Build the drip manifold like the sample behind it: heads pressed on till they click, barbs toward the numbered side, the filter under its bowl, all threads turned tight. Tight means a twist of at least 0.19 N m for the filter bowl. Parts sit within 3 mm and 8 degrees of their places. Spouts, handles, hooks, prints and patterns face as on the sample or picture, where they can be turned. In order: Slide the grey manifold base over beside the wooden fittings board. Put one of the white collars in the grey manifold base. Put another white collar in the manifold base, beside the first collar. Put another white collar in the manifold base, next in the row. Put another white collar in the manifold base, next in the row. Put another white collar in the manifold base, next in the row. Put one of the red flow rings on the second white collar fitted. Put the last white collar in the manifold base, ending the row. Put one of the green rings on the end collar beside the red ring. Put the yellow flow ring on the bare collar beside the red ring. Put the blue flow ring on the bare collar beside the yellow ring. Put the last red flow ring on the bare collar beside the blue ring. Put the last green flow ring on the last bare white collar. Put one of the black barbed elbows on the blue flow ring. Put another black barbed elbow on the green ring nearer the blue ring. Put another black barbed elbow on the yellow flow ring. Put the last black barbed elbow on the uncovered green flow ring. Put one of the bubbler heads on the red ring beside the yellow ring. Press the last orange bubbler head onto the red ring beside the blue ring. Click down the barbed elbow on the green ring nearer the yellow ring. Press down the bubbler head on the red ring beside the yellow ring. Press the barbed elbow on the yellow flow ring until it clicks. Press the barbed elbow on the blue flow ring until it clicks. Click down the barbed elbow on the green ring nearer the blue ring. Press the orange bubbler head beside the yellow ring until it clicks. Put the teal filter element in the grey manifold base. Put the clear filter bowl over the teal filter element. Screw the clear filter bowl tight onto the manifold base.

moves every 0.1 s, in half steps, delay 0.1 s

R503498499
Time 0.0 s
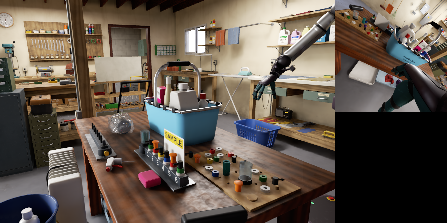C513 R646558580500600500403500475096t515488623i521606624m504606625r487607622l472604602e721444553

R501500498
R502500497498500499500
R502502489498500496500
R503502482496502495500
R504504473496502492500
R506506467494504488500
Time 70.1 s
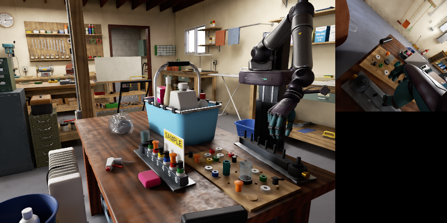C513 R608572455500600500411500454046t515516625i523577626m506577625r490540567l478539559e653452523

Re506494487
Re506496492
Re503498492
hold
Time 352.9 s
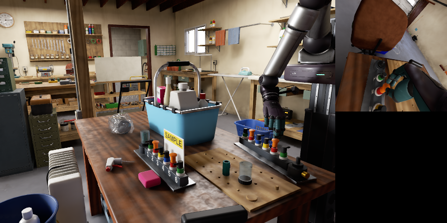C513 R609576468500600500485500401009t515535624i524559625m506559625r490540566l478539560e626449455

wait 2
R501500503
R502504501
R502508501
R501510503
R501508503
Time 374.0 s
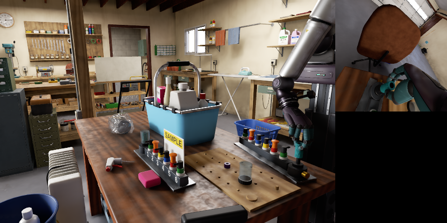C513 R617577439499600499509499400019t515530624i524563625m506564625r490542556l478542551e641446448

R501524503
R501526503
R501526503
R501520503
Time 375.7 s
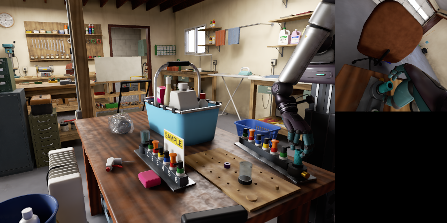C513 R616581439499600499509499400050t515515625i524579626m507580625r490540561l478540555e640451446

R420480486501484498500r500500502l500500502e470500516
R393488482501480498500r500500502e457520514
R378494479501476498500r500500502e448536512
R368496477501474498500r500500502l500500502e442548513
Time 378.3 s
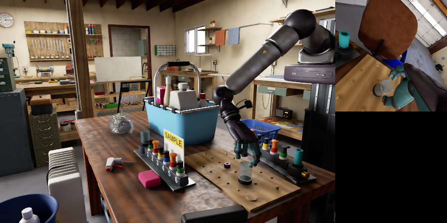C513 R565585429500600500542500409052t515513625i524580625m507580625r490540566l479539560e614473456

R502524504
hold
R501506503
hold
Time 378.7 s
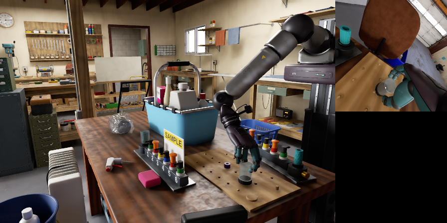C513 R566590429500600500542500409052t515513625i524580625m507580625r490540566l479539560e613477456

hold
hold
R502500501t500505500i499495500m500495500
R503502499
Rt500505500i500495500m500495500
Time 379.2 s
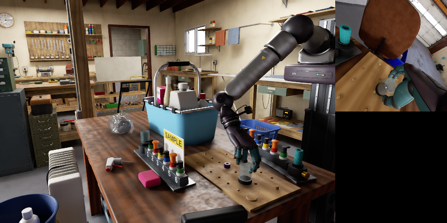C513 R565590429500600500542500409050t515514625i524579625m507579625r490540566l479539560e613477456

Rt500504500i500495500m500495500
Rt500504500i500495500m500495500
Rt500504500i500495500m500495500
Rt500503499i500499499m500499499
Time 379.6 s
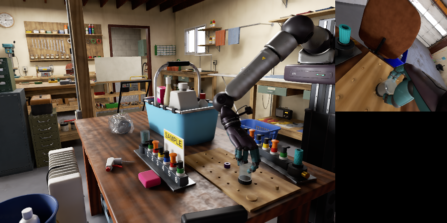C513 R566590429500600500542500409039t515519625i524572626m507572626r490540566l479539560e613477456

Rt500509498i500497499m500497498r500501498l500500498
R501494503t501515497i499494499m500495498r500500497
R501486503500498500500t501515497i499493499m499493498r500500497l501500497
R503466502i499492498r500500497
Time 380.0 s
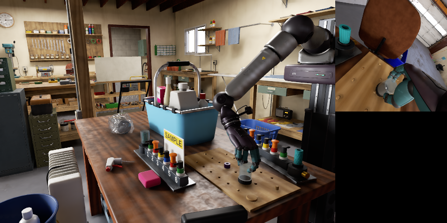C513 R566590429500600500542500409037t515521624i524572625m507572625r490540564l479539558e613477456

R509444504500496500500m500492498r500500497l501501497
R524420507500492500500r500500497
R543404512500484500500i499493499m500493498r500500497l500500498
R567398515500474500500r500500497l500500498
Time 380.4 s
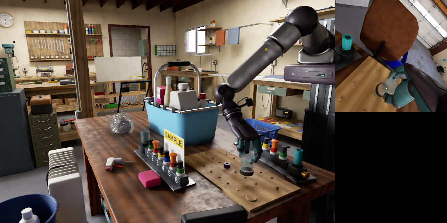C513 R568580429500600500545500411036t515521624i524572625m506571625r490540561l479540555e616471455

R588402520501466498500
R608414523501458498500
R617430527501454498500r500501498l500501498
R623450529501452498500
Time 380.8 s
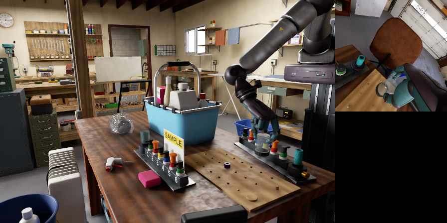C513 R583564432500600500562500422036t515521624i523572625m506571625r490540558l479540553e625455452

R624466528501452498500
R620482527501452498500r499502499l500501499
R611492526498456499500
R593498523498462499500
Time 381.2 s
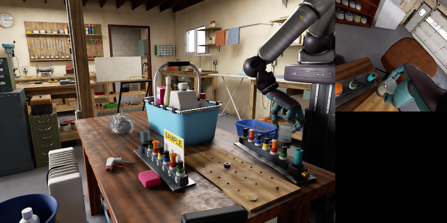C513 R603559436499600500581500442036t515521624i523572625m506571625r490542556l478541551e637444450

R575498518501470498500e544488489
R551498514501480498500
R533500508501488498500
R517506507500494500500
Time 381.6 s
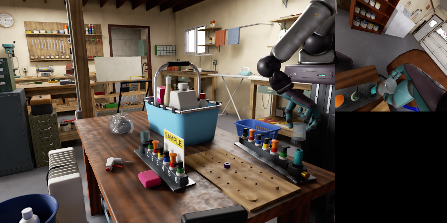C513 R615559439500600500590500456036t515521624i523572625m506571625r490542556l478542551e645441449

R508512503
R503518502
R502522501
R501518503
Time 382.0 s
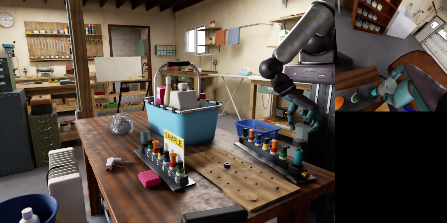C513 R617561439500600500591500458036t515521624i523572625m506571625r490542556l478542551e646442448

R501512503
hold
hold
hold
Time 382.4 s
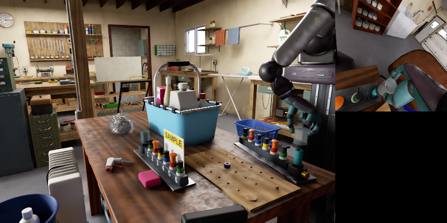C513 R617563439500600500591500458036t515521624i523572625m506571625r490542556l478542551e645444447

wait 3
R502508504
R502520504
R501536503
R501548503
R501554503
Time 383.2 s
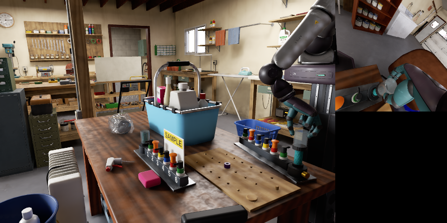C513 R617567439500600500591500458036t515521624i523572625m506571625r490542556l478542551e644446446

R503554502
R502548501
R501538503
R501528503
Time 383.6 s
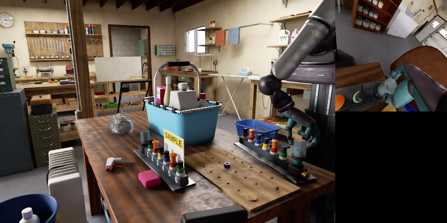C513 R617576439500600500591500458036t515521624i523572625m506571625r490542556l478542551e641453445

R501518503
R501510503
hold
hold
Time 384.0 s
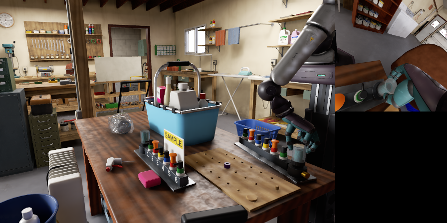C513 R617580439500600500591500458036t515521624i523572625m506572625r490542556l478542551e639456444

R501500503500512500500t500515497i499492498r500501500
R501500503500526500500
R501500503500548500500
R501500503500570500500
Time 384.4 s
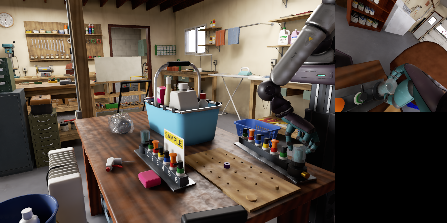C513 R617580439500600500586500450036t514521624i523571625m506572625r490543556l478542551e639456444

R501500503500594500500e490474515
R501500503499612502500t502516497
R502500501499622502500
R501500503500626500500e513472506
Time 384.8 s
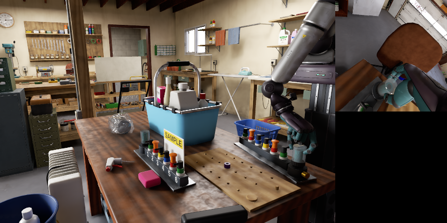C513 R617580439500600500547500412036t514521624i523571625m506572625r490543556l478542551e637451447

R499500502500626500500
R499500502500626500500e552486485
R499500502499626502500
R501500503499626502500
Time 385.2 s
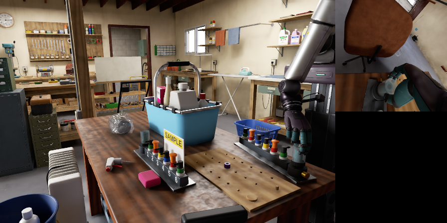C513 R617580439501600500474500403036t514520624i523571625m506571625r490543556l478542551e641446447

R498500503499626502500t503516497e615498467
R498500503501626503500
R498500503501622503500
R499500504501618503500
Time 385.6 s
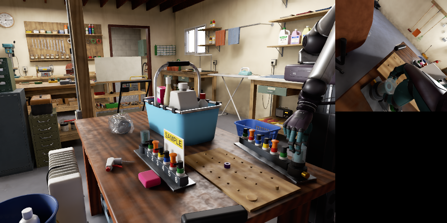C513 R617580439500600501416500446036t516520624i523571625m506571625r490543556l478542551e658445443

R501502506500608500500
R502502501498598499500e755636501
R503502495496588499500t497517496m500496499e733664518
R502498494498592503500e684674530
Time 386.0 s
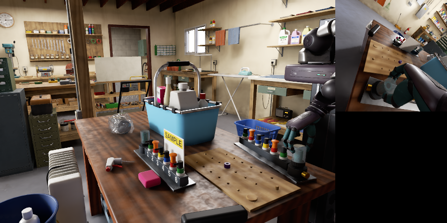C513 R617581440502600501400502506036t518520624i524571625m506569624r490543556l478542551e691455439

R501498496501604503500
R498500499503616502500
R497500501503622502500
R497500501503626502500e437554471
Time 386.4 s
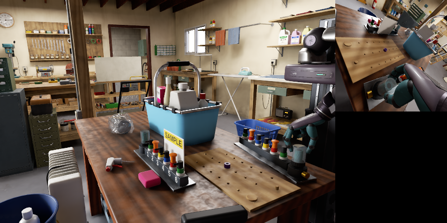C513 R617581439501600499417502556036t514521624i524572625m506571625r490543556l478542551e713480443

R496500502502626501500t503516497m500493499
R496500502503626499500e388524462
R496500502501626498500i499492499
R496500502501618498500t503516497
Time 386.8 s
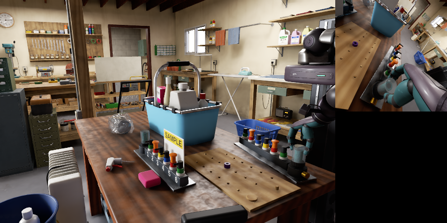C513 R617581439500600499476501597036t514521624i524572625m506571625r490543556l478542551e700487437

R496500502500606500500e393500479
R496500502500586500500
R498500503500564500500
R497500505500540500500
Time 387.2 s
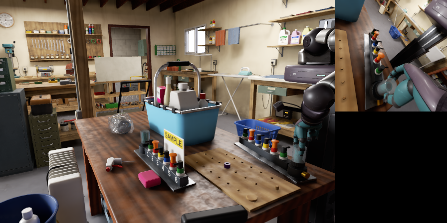C513 R617581439500600500544500590036t514520624i524571625m506571625r490543556l478542551e683486433

hold
hold
hold
Rt504516497m500494498
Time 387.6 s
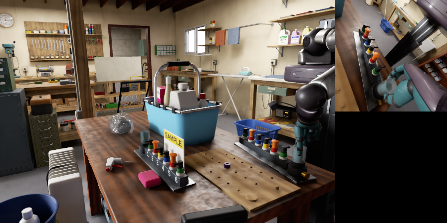C513 R617581439500600500555500583036t514520624i524571625m506571625r490543556l478542551e678485433

Rt502508499i499496499m500497499
R497500505502496501500t500499500i500501500m500501500
R497500505502494501500t500498500i500503500m500503500
R498500503500492500500t500496500i500504500m500504500
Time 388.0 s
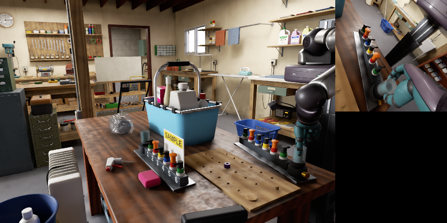C513 R617581439500600500555500584038t514519624i524572625m506571625r490543556l478542551e678485433

R499500502500480500500t501493500i500508500m500509500r500499502l500499502
R499498502499462502500r500498504l500499503
R500498500499436502500t501497500r500498507l501498506e559514506
R500498500500414500500m500501500l500500504
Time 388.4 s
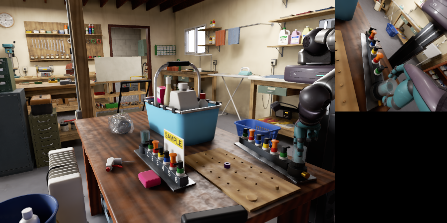C513 R617581439500600500542500591053t514512624i524580625m506580625r490541559l478540553e680486433

R502498501500396500500t500501500r500500503l500500502
R502498501500386500500t500501500r500500502l500500502e610506527
R502498501499380502500r500500502
R502498501501378503500
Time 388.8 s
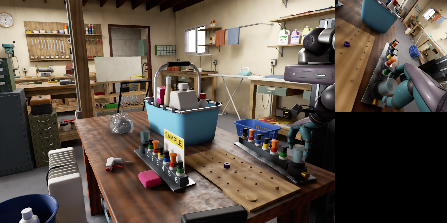C513 R617581439501600499482501598053t515513624i524580625m506581625r490541564l478540557e696487436

R502498504501376503500r500500501l501500501e596482540
R502498504501376503500r500499501l501500501
R502498504499380502500
R502498504499386502500l500499501
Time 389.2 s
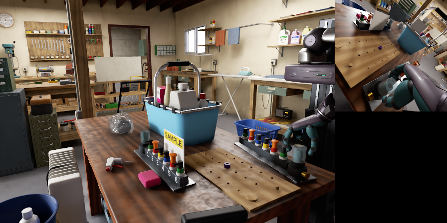C513 R617581439501600500421501561053t515513624i524580625m506581625r490540566l479540559e712484442

R500498507502394501500
R497498508501402503500
R497496505501404503500e278346483
R497494501499398502500
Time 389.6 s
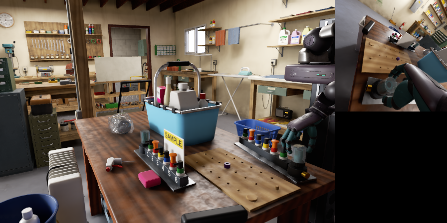C513 R617582440501600501400501504053t515513624i524580625m506581625r490540566l478539559e701462440

R502494494497390501500
R506496492494382498500e319466523
R506496495495380497500e348488526
R506498499497378498500e366500529
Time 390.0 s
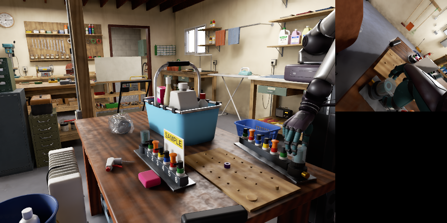C513 R616581440499600502418500442053t515513624i524580625m506581625r490540566l478539559e664447441

R502500504497378498500e383506529
R500500507498376499500
R499500509499376497500e424516523
R499500509501376498500e447520514
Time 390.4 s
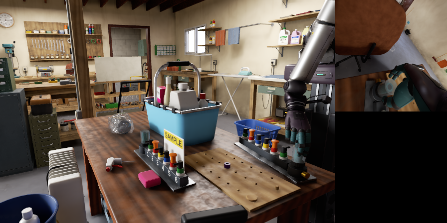C513 R617581439499600499477499403053t515513624i524580625m506581625r490540566l478539559e644447446

R497502508501378498500e466526503
R496502509503378499500e482532495
R494502508502380501500e495538487
R494500508502388501500e505538482
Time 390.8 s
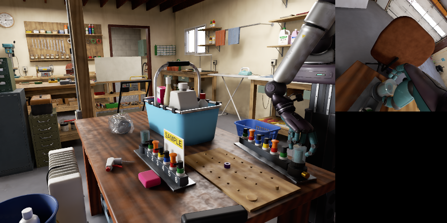C513 R617581439500600499539499408053t515513624i524580625m506581625r490540566l478539559e637450447

R495500507502402501500
R498500506503424499500
R499500504503448499500
R499500504500470500500
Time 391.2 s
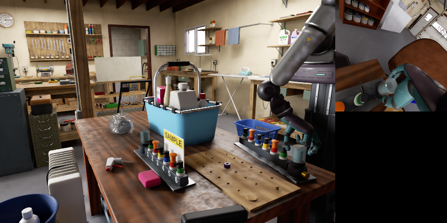C513 R617581439500600500587500450053t515513624i524580625m506581625r490540566l478539559e638456444

hold
hold
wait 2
R502498501500502500500t500505500i500495500m500495500
R502498501500504500500
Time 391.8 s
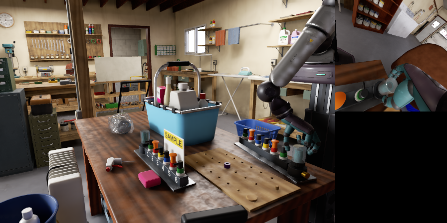C513 R616581440500600500591500458053t515513624i524580625m506581625r490540566l478539559e639457444

R502498501500504500500t500505500i500495500m500495500
Rt500504500i500495500m500495500
Rt500504500i500495500m500495500
Rt500504500i500501500m500498500
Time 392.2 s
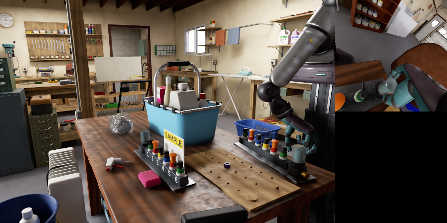C513 R617581439500600500590500457041t515518624i524575625m506575625r490540566l478539559e639457444

Rt500504500i500501500m500501500
R498500503500504500500t500503499i500497499m500498499
R501500503500518500500t501508498i499493499m500493498r500501498l501501498
R501500503500538500500t501514497i499490499m500490498r500500497
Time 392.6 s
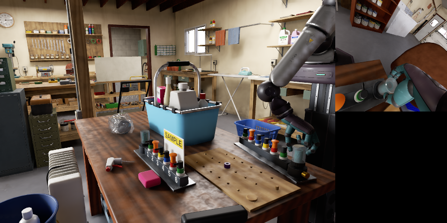C513 R616581439500600500590500456039t515521624i524575625m506574625r490540566l478539559e639457444

R501498503500564500500m500491498r500500497l501500497
R501498503500586500500t502515497r500500497l501500498
R502498504500604500500r500500497l500500498e493468517
R502498504500614500500r500500497l500500498
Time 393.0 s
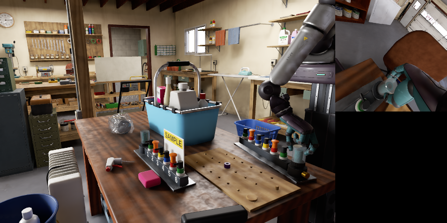C513 R617581439500600500566500425036t515522624i524572626m507572625r490540562l479539556e637454446

R502498504499620502500r500500497l500500498
R502500504500622500500e522474500
R503500502500624500500r500501497l500501498
R502500501502624501500
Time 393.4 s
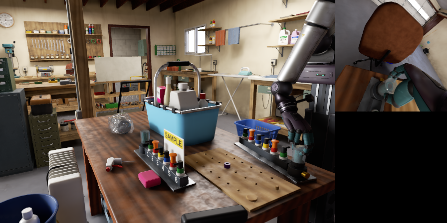C513 R617581439501600500501500400036t515521624i524572626m507572625r490540559l479540554e637449448

R502498501502622501500e584490473
R502498501501622503500r500501499l500501499
R502500501501622503500
R502500501501622503500
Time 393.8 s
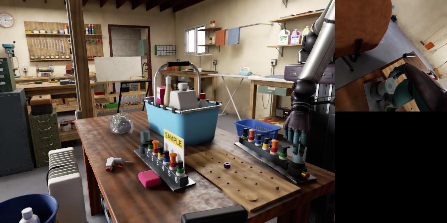C513 R617581439500600500435501424036t515521624i524572626m507572625r490541557l478541552e649446444

R502500501499614502500r499501499l500501499
R501500503499606502500e685542479
R501500503500598500500
R503500499498590499500e757642507
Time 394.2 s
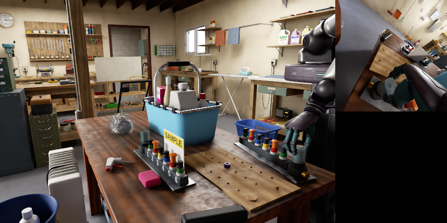C513 R617581440500600501402500481036t517521624i524572626m507571625r490542556l478542551e673448440

R505498493497584501500e726666525
R503498492499588502500e665668531
R500498493501600503500e595648524
R499498494501612503500
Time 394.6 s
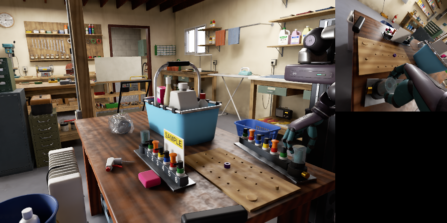C513 R617581439502600500406502533036t514522624i524572626m506572625r490542556l478542551e709471442

R498498496501620503500
R497498498502622501500e431550469
R494498498502622501500
R494498498503622499500
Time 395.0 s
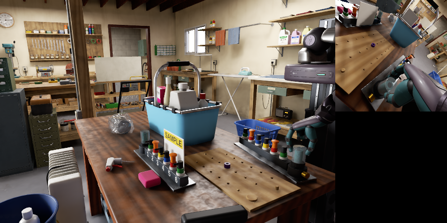C513 R617581439500600499449501586036t514522624i524573626m506573625r490542556l478542551e709486441

R493498500501622498500e381506464
R494498501500618500500
R493498503500608500500
R493498503500590500500
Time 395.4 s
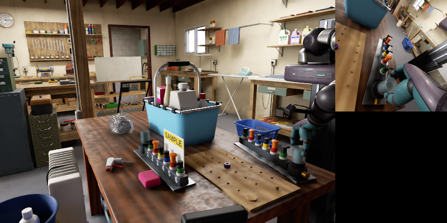C513 R617582439500600500517500598036t514522624i524573626m506572625r490542556l478542551e692488435

R493498503500568500500e432496492
R495498504500544500500t504514497i499491498r500501500
R495498504500524500500
hold
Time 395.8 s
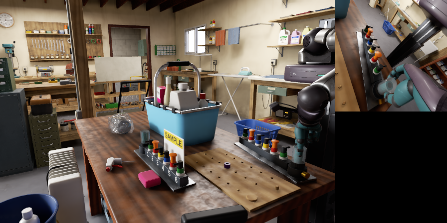C513 R617582439500600500553500585036t515522624i524573626m506572625r490543556l478542551e679487433

hold
hold
R495498504499496502500t503511498i499493498m500494498
Rt501504499i499497499m500498499
Rt500499500i500501500m500501500
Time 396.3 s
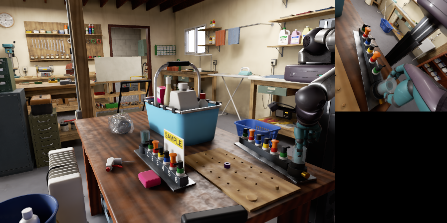C513 R617582439501600500555500583036t515522624i524573626m506572625r490543556l478542551e678487433

R495498504502494501500t500497500i500503500m500503500
R495498504502480501500t500495500i500504500m500504500
R498500503500460500500t500492500i500508500m500508500r500500503l500500502
R501500503500436500500i500505500r500499504l501498505
